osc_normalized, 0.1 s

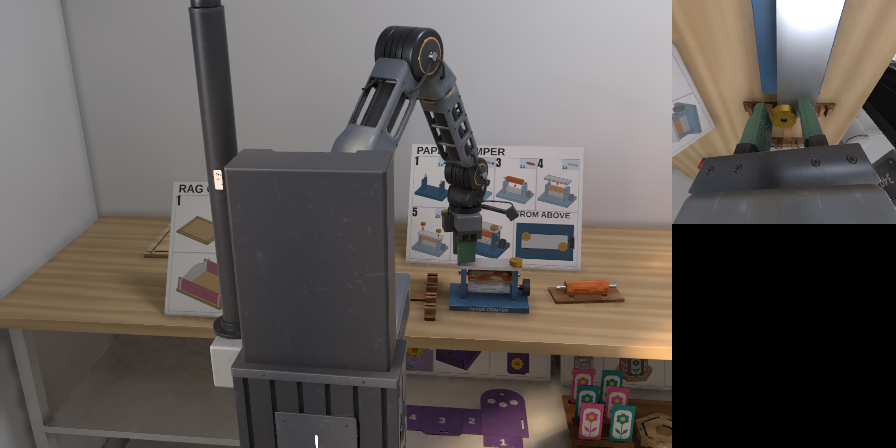R 395 -203 112, 0 0 -100, -97 -24 0, 35. Base. Camera -1130 -235 799, 91 19 -37, 19 -98 -4

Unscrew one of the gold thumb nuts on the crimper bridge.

[0.000, 0.000, 0.000, 0.000, 0.000, -0.348, 0.25, 0.000, 0.000, 0.000]
